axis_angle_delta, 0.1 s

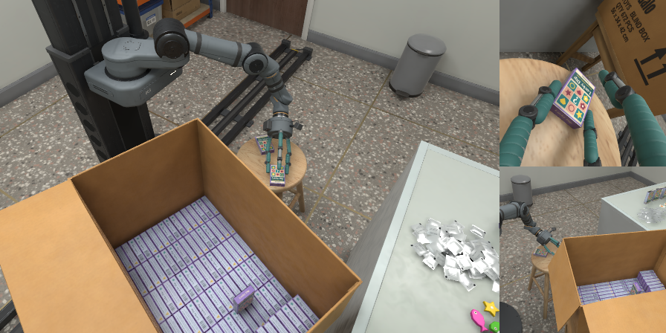R 604 133 494, 42 -80 -43, 20 -38 90, 68. Base. Camera 880 -631 1469, -30 56 -77, 86 51 5

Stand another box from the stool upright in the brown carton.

position: 0.0 0.0 0.0; gripper: 6.3
base: 0.0 0.0 0.0
